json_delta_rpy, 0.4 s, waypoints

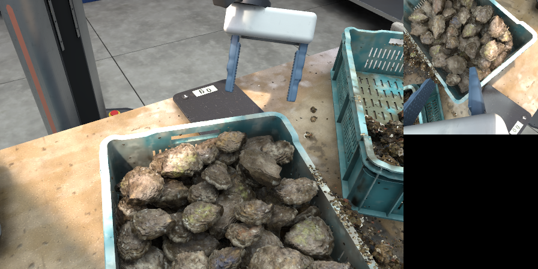R 505 -353 225, 3 -59 -81, -100 -7 1, 82. Camera 581 -799 540, -20 70 -68, 96 29 2

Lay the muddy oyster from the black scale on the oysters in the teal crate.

{"arm": {"position": {"x": -0.7, "y": 1.3, "z": 1.0}, "rotation": {"roll": 0.0, "pitch": -0.1, "yaw": -0.1}}}
